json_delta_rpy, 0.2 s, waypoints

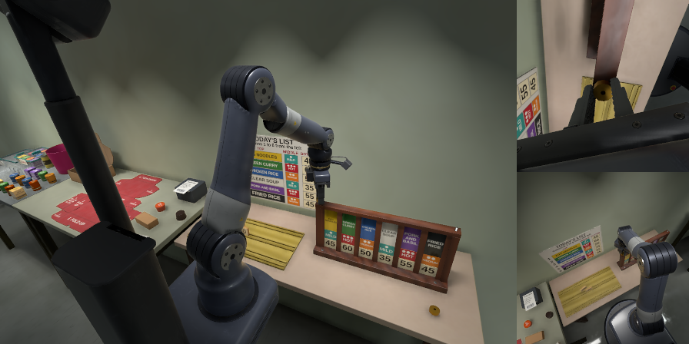R 471 -120 228, 0 -1 -100, -90 -44 1, 24. Base. Camera -293 -367 764, 75 48 -46, 49 -87 -11

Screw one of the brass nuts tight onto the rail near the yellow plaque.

{"arm": {"position": {"x": 0.7, "y": 0.6, "z": 0.6}, "rotation": {"roll": 0.0, "pitch": -0.5, "yaw": -27.2}, "grip": 0.00}, "base": {"forward": 0.1, "left": 0.0, "turn_left": 0.0}}
